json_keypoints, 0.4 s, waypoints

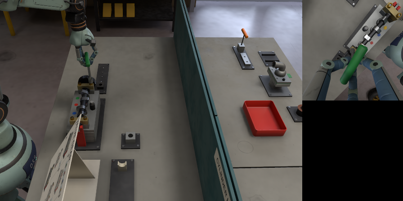R 308 260 257, 10 -11 -99, -99 -14 -8, 4, tips 0 -11 147, 10 6 147, -5 4 146. Base. Camera 497 -758 977, 6 73 -68, 100 -6 3
{"arm": {"points": [295.7, 273.2, 375.5, 319.6, 261.4, 257.9, 296.1, 257.9, 255.9], "thumb": [0.0, -11.3, 146.5], "index": [9.6, 6.5, 146.8], "middle": [-5.3, 4.3, 145.8]}, "base": [0.0, 0.0, 0.000]}

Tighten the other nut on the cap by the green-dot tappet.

{"arm": {"points": [294.5, 272.2, 372.5, 316.5, 260.1, 254.8, 296.8, 257.2, 253.1], "thumb": [1.0, 2.5, 138.7], "index": [-2.2, -6.7, 137.8], "middle": [-1.1, 0.2, 142.8]}, "base": [0.0, 0.1, 0.000]}
